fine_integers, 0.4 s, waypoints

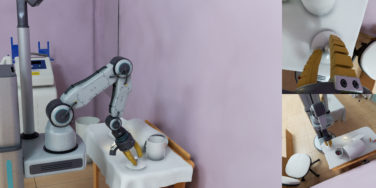R 431 19 807, 50 2 -87, 48 -84 25, 38. Camera -176 -1486 1584, 37 89 -26, 93 -38 3
43081,1869,80729,28033,8272,7570,3822

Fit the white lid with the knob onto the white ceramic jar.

43104,1898,80729,28046,8272,7576,35
